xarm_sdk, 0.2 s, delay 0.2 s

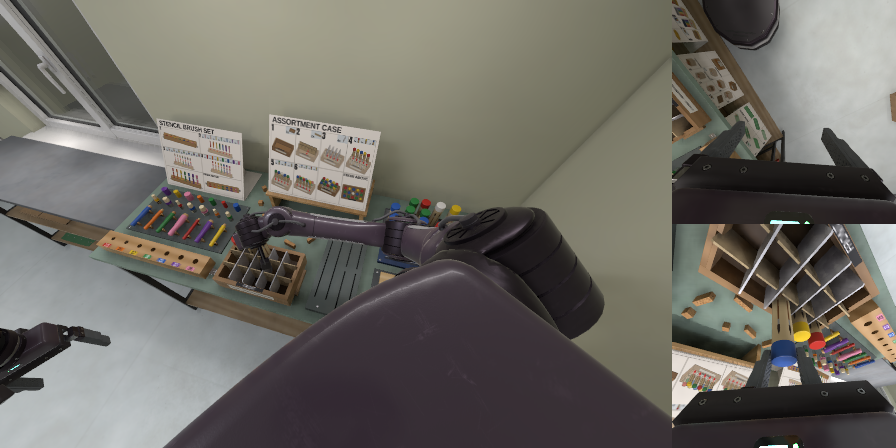R 586 -119 995, 54 -11 -83, 19 98 0, 34. L 510 343 1067, 0 0 -100, 0 100 0, 110. Base. Head -41 54. Camera 112 -46 1632, 44 -38 -81, -65 -76 0
right.set_servo_cartesian([586.2, -119.0, 994.9, -179.8, 33.7, 169.0])
right.set_gripper_position(266)
left.set_servo_cartesian([510.0, 343.4, 1067.1, -179.9, -0.1, -180.0])
left.set_gripper_position(850)
base.move(0.0, 0.0, 0.0)
head.move(-40.7, 54.3)

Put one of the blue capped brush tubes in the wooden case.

right.set_servo_cartesian([585.9, -119.1, 932.1, -180.1, 33.9, 169.0])
right.set_gripper_position(236)
base.move(-0.1, -0.1, 0.0)
